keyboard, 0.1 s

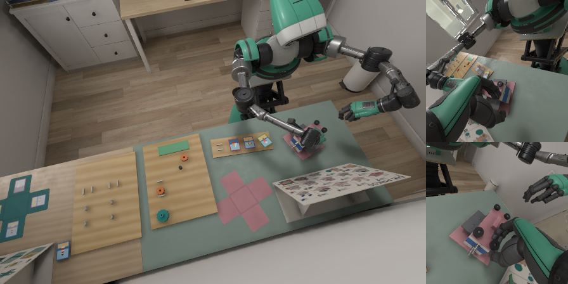R 418 898 425, 0 100 0, 79 0 62, 24, tips 15 27 124, 24 66 126, 6 66 125, -10 41 66, -22 39 60. L 601 824 513, 0 100 1, 97 0 -26, 34, tips 15 -22 124, 23 -71 126, 7 -71 125, -10 -40 66, -22 -39 59. Base. Camera 1021, -3 90 43, 100 4 0

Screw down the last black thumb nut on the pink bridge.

R> w1 q2 x18 thumb 1 5 -2 index -1 -2 -1 middle 0 0 -1 ring 0 0 -1 little 1 0 -1
